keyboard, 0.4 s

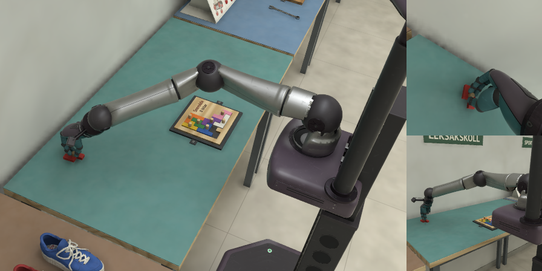R -301 1228 1158, 0 100 0, -84 0 53, 6, tips 15 34 125, 23 56 125, 6 56 125, -10 40 66, -21 39 59. Base. Camera 1256, 7 69 72, 99 -11 0

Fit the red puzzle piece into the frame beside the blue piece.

> d20 r30 w7 e4 x4 ring 0 1 -2 little 0 1 -2
